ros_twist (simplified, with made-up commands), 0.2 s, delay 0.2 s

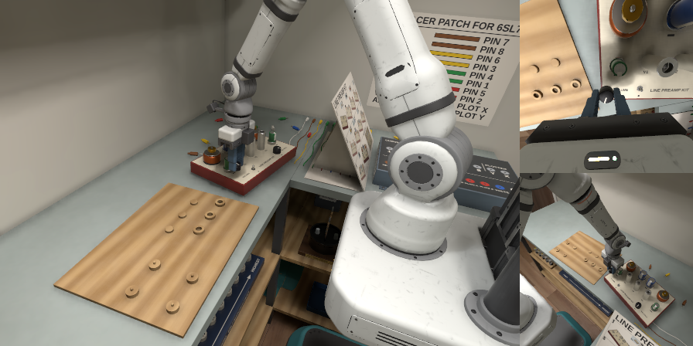R 495 -137 96, 0 1 -100, -14 -99 -1, 26. Base. Camera 174 556 537, 29 -80 -52, -93 -37 6

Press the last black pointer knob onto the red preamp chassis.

twist: {linear: {x: -0.040, y: -0.130, z: -0.012}, angular: {x: -0.01, y: 0.00, z: 0.53}}
gripper: {position: 0.016}
cmd_vel: {linear: {x: 0.000, y: 0.000}, angular: {z: 0.00}}
